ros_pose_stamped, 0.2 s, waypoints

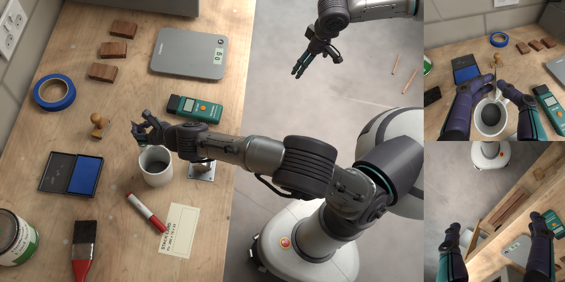R 325 11 1079, 0 0 -100, 0 100 0, 83, tips 0 -50 96, 8 49 97, -8 49 97. L 411 445 1090, 76 28 -58, 31 -95 -5, 3, tips 0 8 95, 8 -6 97, -8 -6 97. Camera 19 583 1848, 33 -29 -90, -60 -80 4
right_pose: {position: {x: 0.3248, y: 0.0105, z: 1.0788}, orientation: {x: 0.000, y: 1.000, z: 0.000, w: 0.001}}
right_gripper: {position: 0.0832}
right_thumb: {thumb_x: 0.0000, thumb_y: -0.0498, thumb_z: 0.0961}
right_index: {index_x: 0.0076, index_y: 0.0490, index_z: 0.0969}
right_middle: {middle_x: -0.0076, middle_y: 0.0490, middle_z: 0.0969}
left_pose: {position: {x: 0.4112, y: 0.4453, z: 1.0898}, orientation: {x: -0.880, y: -0.130, z: -0.448, w: 0.092}}
left_gripper: {position: 0.0029}
left_thumb: {thumb_x: 0.0000, thumb_y: 0.0083, thumb_z: 0.0953}
left_index: {index_x: 0.0076, index_y: -0.0058, index_z: 0.0967}
left_middle: {middle_x: -0.0076, middle_y: -0.0061, middle_z: 0.0966}

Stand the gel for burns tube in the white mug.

right_pose: {position: {x: 0.3257, y: 0.0099, z: 1.0777}, orientation: {x: -0.001, y: 1.000, z: 0.000, w: 0.001}}
left_pose: {position: {x: 0.3799, y: 0.4531, z: 1.0875}, orientation: {x: -0.889, y: -0.093, z: -0.443, w: 0.073}}
left_gripper: {position: 0.0000}
left_thumb: {thumb_x: 0.0000, thumb_y: -0.0068, thumb_z: 0.0868}
left_index: {index_x: 0.0076, index_y: 0.0061, index_z: 0.0908}
left_middle: {middle_x: -0.0076, middle_y: 0.0069, middle_z: 0.0897}
